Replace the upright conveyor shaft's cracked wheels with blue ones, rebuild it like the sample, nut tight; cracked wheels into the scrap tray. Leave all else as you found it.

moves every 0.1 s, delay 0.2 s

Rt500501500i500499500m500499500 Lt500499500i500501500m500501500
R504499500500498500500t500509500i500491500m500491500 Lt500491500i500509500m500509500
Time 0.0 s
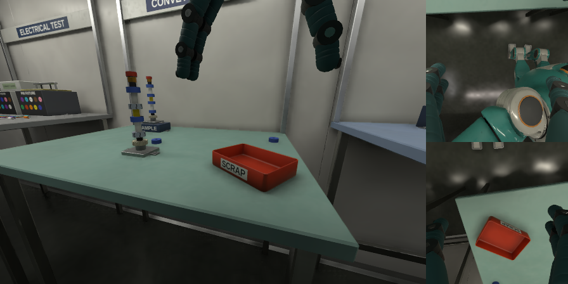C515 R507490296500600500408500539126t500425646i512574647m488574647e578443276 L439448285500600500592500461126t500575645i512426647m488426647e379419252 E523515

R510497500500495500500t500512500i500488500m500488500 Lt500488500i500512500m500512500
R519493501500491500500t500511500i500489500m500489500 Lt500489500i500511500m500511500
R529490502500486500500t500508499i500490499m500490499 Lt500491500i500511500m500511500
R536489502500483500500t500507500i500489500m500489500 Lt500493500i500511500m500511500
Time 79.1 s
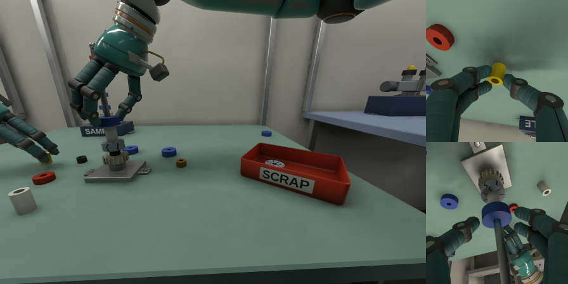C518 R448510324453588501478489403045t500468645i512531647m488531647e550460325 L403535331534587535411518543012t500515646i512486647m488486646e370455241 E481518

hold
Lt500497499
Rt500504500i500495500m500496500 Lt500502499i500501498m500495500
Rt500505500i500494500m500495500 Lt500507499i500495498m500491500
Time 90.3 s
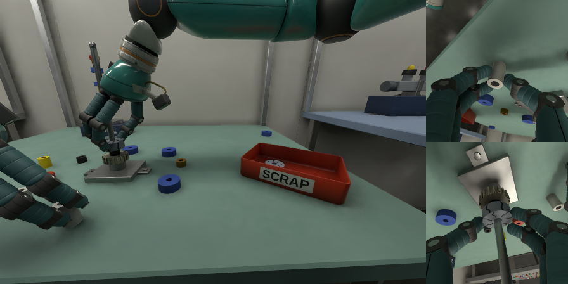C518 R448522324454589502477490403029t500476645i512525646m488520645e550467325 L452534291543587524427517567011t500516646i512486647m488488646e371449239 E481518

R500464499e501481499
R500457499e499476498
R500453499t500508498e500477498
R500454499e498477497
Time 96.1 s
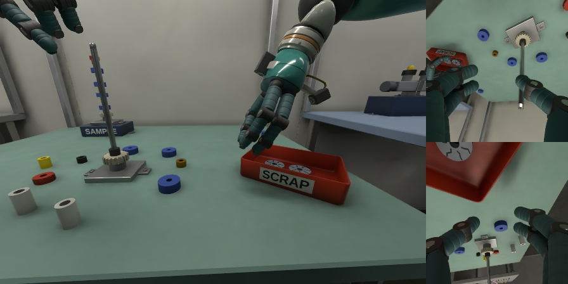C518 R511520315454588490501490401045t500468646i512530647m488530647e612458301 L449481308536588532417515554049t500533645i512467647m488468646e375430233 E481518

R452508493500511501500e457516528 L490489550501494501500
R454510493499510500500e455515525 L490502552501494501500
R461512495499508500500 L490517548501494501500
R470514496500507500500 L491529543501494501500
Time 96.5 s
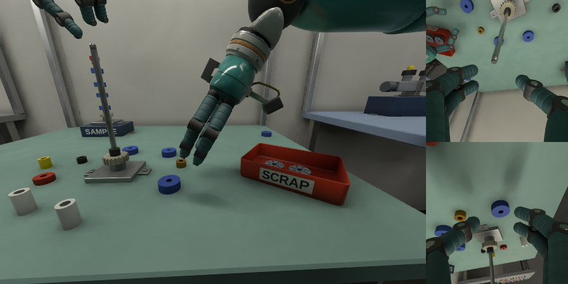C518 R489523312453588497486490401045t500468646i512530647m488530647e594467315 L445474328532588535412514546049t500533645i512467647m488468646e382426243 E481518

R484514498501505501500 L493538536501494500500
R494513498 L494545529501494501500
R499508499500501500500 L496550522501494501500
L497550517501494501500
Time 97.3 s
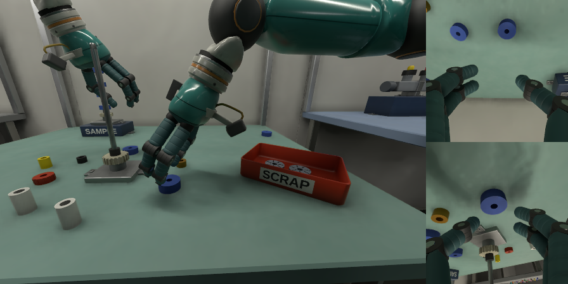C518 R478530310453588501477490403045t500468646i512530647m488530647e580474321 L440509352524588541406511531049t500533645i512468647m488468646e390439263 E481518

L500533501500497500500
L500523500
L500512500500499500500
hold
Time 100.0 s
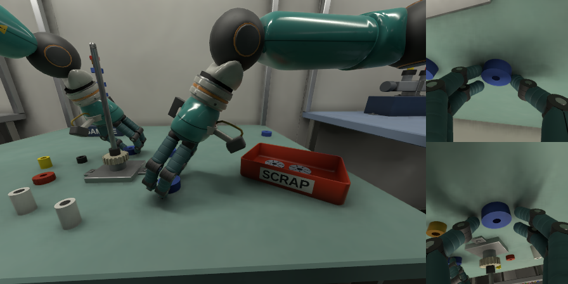C518 R478537310453588502477490403045t500468645i512530647m488530647e580478321 L440538353521588542404511526034t500525645i512473647m488476646e393453270 E481518

L500490500t500493498i500509498m500504499
L500479500i500510498
L501465498
L502453496e498473490
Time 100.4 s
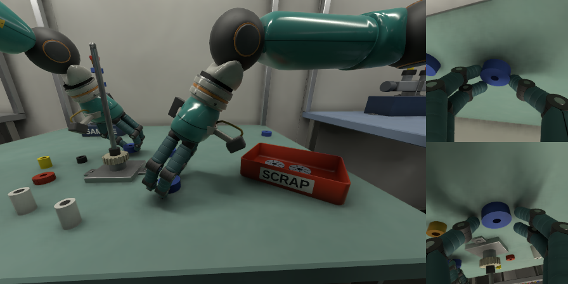C518 R478537310453588502477490403045t500468645i512530647m488530647e580478321 L440535353521588542404511525029t500523645i512473647m488480645e393452269 E481518

L502448492m500501500
L504448488
L505448485
L505448483
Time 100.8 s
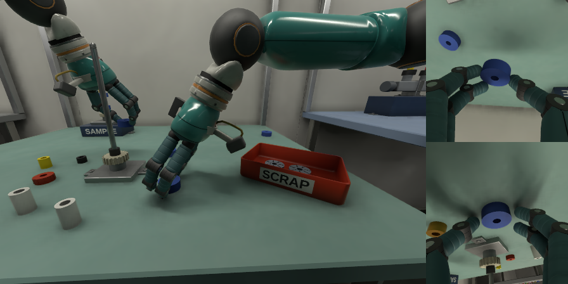C518 R478537310453588502477490403045t500468645i512530647m488530647e580478321 L441515351521588542404511525029t500523645i512473647m488481645e392442265 E481518

L506450480500501500500
L507452478
L507452476e497477479
L507453474e498478479
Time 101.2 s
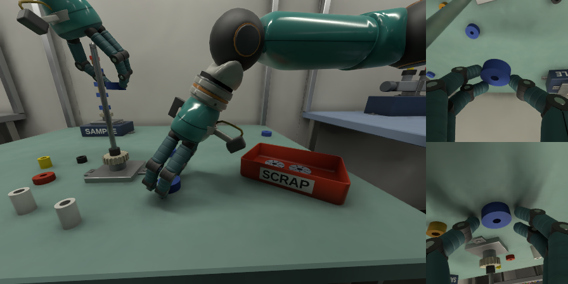C518 R478537310453588502477490403045t500468645i512530647m488530647e580478321 L443492343521588542404510526028t500523645i512473647m488482645e389431257 E481518

L507459473e498481480
L508466474
L508478476
Rt500499501 L506491480
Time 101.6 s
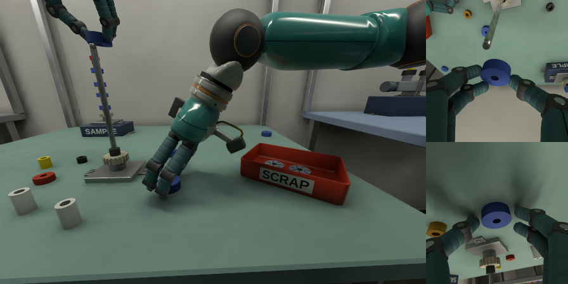C518 R479537310453588502477490403045t500468645i512530647m488530647e580478321 L446473332521588543404510526028t500523645i512473647m488482645e388422248 E481518

L503505488
L501513496
R500502500 L500512500
hold
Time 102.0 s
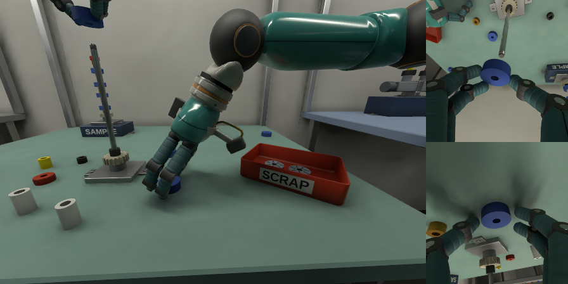C518 R479537310453588502477490403045t500468646i512530647m488530647e580478321 L448471325521588543404510526028t500523645i512473647m488482645e386420243 E481518

Rt500499500
hold
L500501500
L498505501499500498500
L496509503499500496500
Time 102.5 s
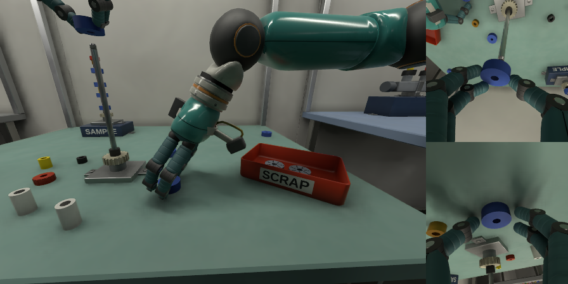C518 R479537310453588502477490403045t500468646i512530647m488530647e580478321 L448473325521588542404510526028t500523645i512473647m488482645e386420243 E481518

L497509503499500497500
L499507501
L500506500
L500508500
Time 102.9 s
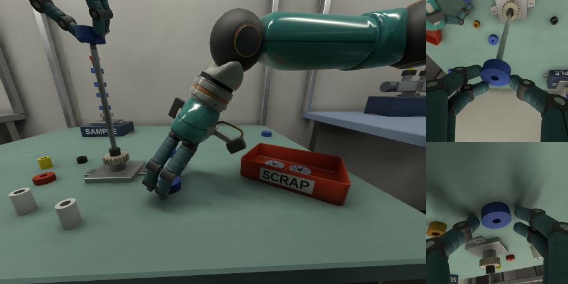C518 R479537310453588502477490403045t500468646i512530647m488530647e580478321 L447476325524588541404514526028t500523645i512473647m488482645e384423243 E481518

L500512500
L500518501
L500527501e498506503
L500535500e498508505
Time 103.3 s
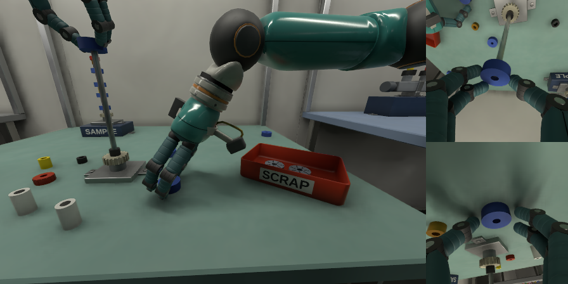C518 R479537310453588502477490403045t500468646i512530647m488530647e580478321 L447481325524588541404514526028t500523645i512473647m488482645e384424244 E481518

L500539500t500494499i500511497e498510507
L500540500e499511509
L500542500e499513510
L500541501e500514511
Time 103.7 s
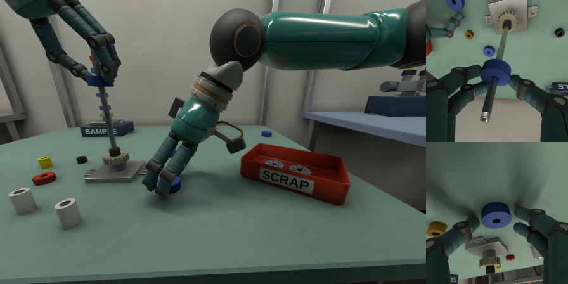C518 R479537310453588502477490403045t500468646i512530647m488530647e580478321 L447496325524588541404514526029t500523645i512473647m488482645e383427246 E481518

L500539501e500514511
L499536501e501514511
L499531500500499500500e501511509
L499525500
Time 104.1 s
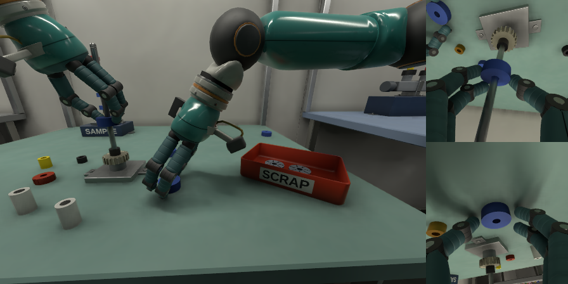C518 R479537310453588502477490403045t500468646i512530647m488530647e580478321 L447513325524588541405514526029t500523645i512474647m488482645e383433251 E481518

L500517501
L499510501
L499504501
hold
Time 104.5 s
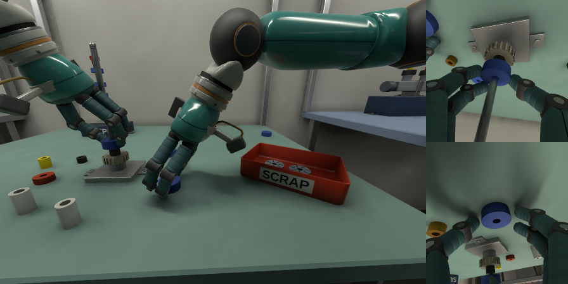C518 R479537310453588502477490403045t500468645i512530647m488530647e580478321 L447523325524588541404514525028t500523645i512473647m488482645e383437254 E481518

hold
Lt500495499i500508498
Lt500498500i500503500
L500500501t500501500i500499500m500499500
Lt500503500i500498500m500498500
Lt500504500i500497500m500496500
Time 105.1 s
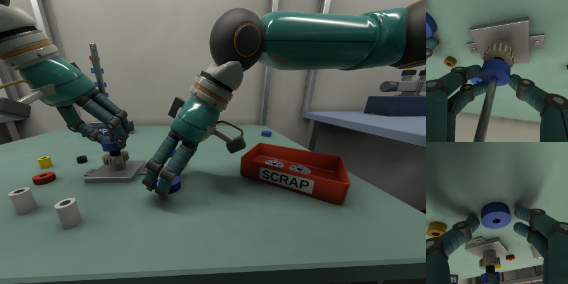C518 R479537310453588502477490403045t500468645i512530647m488530647e580478321 L447523325524588541404514525029t500523645i512472647m488482645e383438255 E481518

L500500500t500505500i500496500m500495500
Lt500507500i500494500m500490501
Lt500506500i500497500m500490502
Li500500499
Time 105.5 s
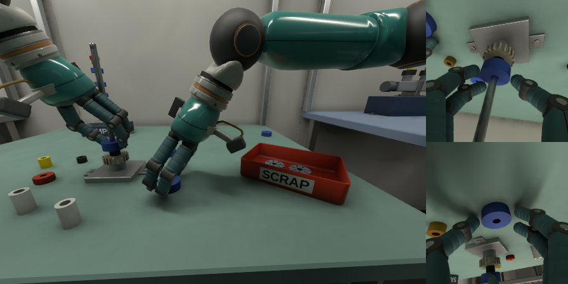C518 R479537310453588502477490403045t500468645i512530647m488530647e580478321 L447523325524588541404514525037t500528645i512469647m488478645e383438255 E481518

Lt500502500i500501500
Li500501500m500498500
hold
L500500499m500499500
L498497493
L495493486
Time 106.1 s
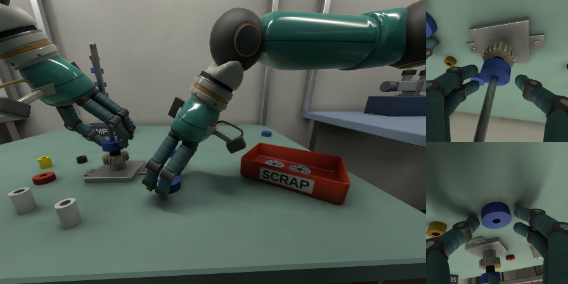C518 R479537310453588502477490403045t500468645i512530647m488530647e580478321 L447523325524588541404514525048t500533645i512467647m488469647e383438254 E481518

L492488476
L491485469500501500500
L494485467500505499500e486492469
L498489468499510499500
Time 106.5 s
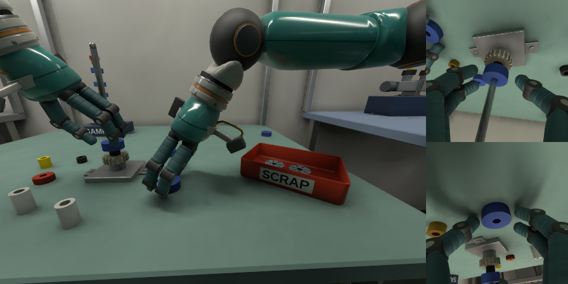C518 R479537310453588502477490403045t500468645i512530647m488530647e580478321 L445520319524588541404514525048t500533645i512467647m488468647e380436249 E481518

L504495470499514499500
L510501471500516499500
L514507472500517499500
L515511475499517499500
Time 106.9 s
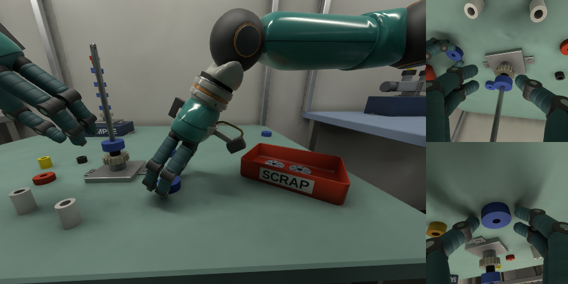C518 R479537310453588502477490403045t500468645i512530647m488530647e580478321 L444515305530588537409515538048t500533645i512467647m488468647e374435237 E481518

L514516479499516500500e500505505
L512519485500515500500e500506508
L507518492500510499500e502506509
L502515498500505499500
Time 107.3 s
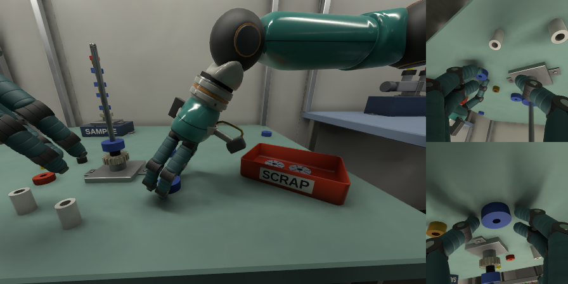C518 R479537310453588502477490403045t500468645i512530647m488530647e580478321 L450520294539588528421516559048t500533645i512467647m488468647e373437235 E481518

L500509500
L500503500
hold
hold
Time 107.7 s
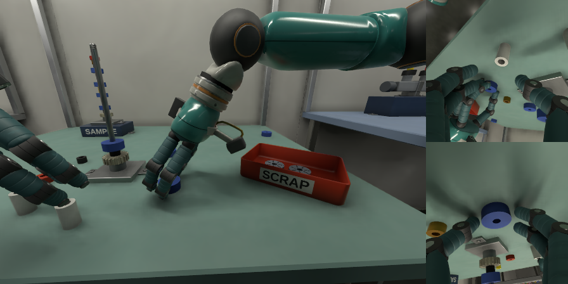C518 R479537310453588502477490403045t500468645i512530647m488530647e580478321 L452526291543587524428517567048t500533645i512467647m488468647e373440238 E481518

L498504499t500496500i500504500m500504500
L497508499t500495500i500505500m500505500
L498514499t500495500i500505500m500505500
L499517500t500495500i500505500m500505500
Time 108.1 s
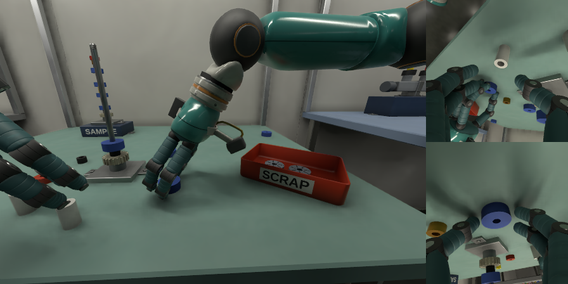C518 R479537310453588502477490403045t500468645i512530647m488530647e580478321 L452527291543587524428517567045t500531645i512469647m488470647e373440238 E481518

L500515500t500495500i500505500m500505500
L500510500t500499500i500501500m500501500
L500506500t500496499i500504499m500503499
Lt500499500i500502500m500502500
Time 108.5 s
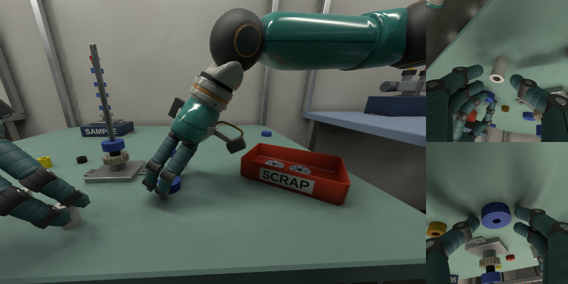C518 R479537310453588502477490403045t500468645i512530647m488530647e580478321 L452533291543587524428517567033t500525645i512475647m488476647e373443240 E481518

Lt500497499
Lt500494498i500504499m500504499
Lt500497500i500504500m500503500
Lt500497501i500504500m500504500
L500501501t500498502i500503501m500503501
